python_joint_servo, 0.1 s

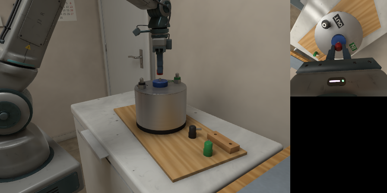R joints 16 23 14 90 -6 67 -130, 577 -51 245, 0 0 -100, 78 63 0, 23. Torso joints 535. Camera -22 -591 416, 65 69 -33, 72 -70 -4
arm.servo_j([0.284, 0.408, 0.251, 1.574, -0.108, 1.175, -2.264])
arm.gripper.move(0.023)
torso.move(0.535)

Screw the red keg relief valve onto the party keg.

arm.servo_j([0.283, 0.412, 0.249, 1.585, -0.110, 1.158, -2.259])
arm.gripper.move(0.000)
